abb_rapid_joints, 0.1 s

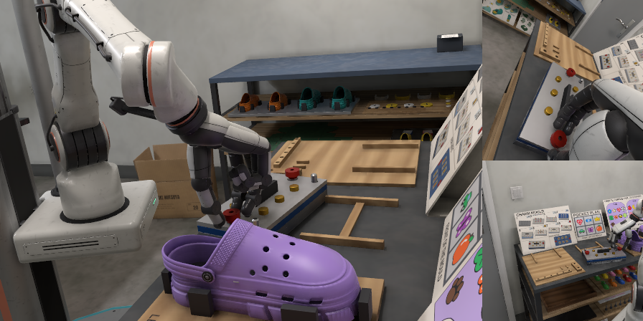R joints 60 23 87 4 100 -147, 423 -387 869, 0 -1 -100, 68 73 -1, 34, tips 21 39 176, 34 94 178, 9 94 177, -14 57 94, -30 56 84. Torso joints 333. Base. Camera 481 -1199 1224, -3 95 -31, 99 0 -11
MoveAbsJ [59.9,22.6,87.3,4.4,100.0,-146.6], vmax, fine, tool0;
g_MoveTo 34.3;
Set_thumb [21.2,38.5,176.3];
Set_index [33.7,94.1,177.8];
Set_middle [9.4,94.1,177.5];
Set_ring [-13.9,57.2,93.8];
Set_little [-29.9,55.9,84.2];
Set_torso [333.3];
Set_base [0.0,0.0,0.0];

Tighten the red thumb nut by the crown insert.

MoveAbsJ [58.3,28.0,79.7,-4.9,112.2,-158.9], vmax, fine, tool0;
g_MoveTo 34.5;
Set_index [33.7,94.0,177.8];
Set_middle [9.4,94.3,177.5];
Set_ring [-13.9,57.1,93.0];
Set_little [-30.3,56.0,84.0];
Set_base [-0.2,-0.1,0.0];
